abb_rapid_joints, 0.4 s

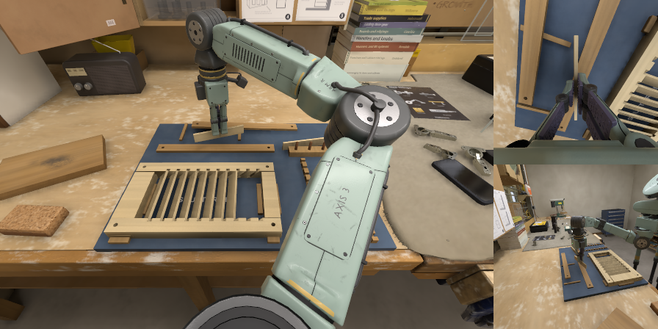R joints 38 110 -79 87 110 -101 -56, 751 82 87, 0 0 -100, -95 -31 0, 5. Torso joints 600. Base. Head 0 44. Camera 238 0 433, 72 0 -69, 0 -100 0
MoveAbsJ [37.7,110.5,-79.2,86.5,110.1,-101.2,-55.6], vmax, fine, tool0;
g_MoveTo 5.1;
Set_torso [599.6];
Set_base [0.0,0.0,0.0];
Set_head [0.1,43.9];

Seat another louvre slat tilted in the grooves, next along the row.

MoveAbsJ [41.5,108.7,-75.5,91.9,109.6,-102.9,-71.1], vmax, fine, tool0;
g_MoveTo 0.0;
